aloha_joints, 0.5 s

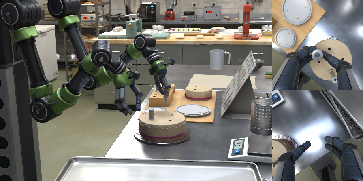R joints 12 8 131 33 -104 119, 520 -271 202, 30 -17 -94, -50 -87 0, 37, tips 0 -27 145, 12 27 146, -12 27 146. L joints -18 18 112 11 -90 138, 591 76 177, 24 22 -95, 55 -83 -5, 8, tips 0 15 145, 12 -11 146, -12 -10 146. Torso joints 646. Base. Camera 849 -1681 656, -21 94 -26, 98 21 -2
[-0.310, 0.311, 1.957, 0.191, -1.579, 2.408, 0.07, 0.000, 0.015, 0.145, 0.012, -0.011, 0.146, -0.012, -0.010, 0.146, 0.212, 0.136, 2.280, 0.579, -1.815, 2.072, 0.29, 0.000, -0.027, 0.145, 0.012, 0.027, 0.146, -0.012, 0.027, 0.146, 0.646, 0.000, 0.000, 0.000]

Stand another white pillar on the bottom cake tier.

[-0.485, 0.475, 1.687, 0.125, -1.460, 2.499, 0.00, 0.000, 0.007, 0.142, 0.012, -0.004, 0.144, -0.012, -0.005, 0.144, 0.213, 0.136, 2.281, 0.580, -1.816, 2.073, 0.29, 0.000, -0.027, 0.145, 0.012, 0.026, 0.147, -0.012, 0.026, 0.147, 0.646, 0.000, 0.000, 0.000]
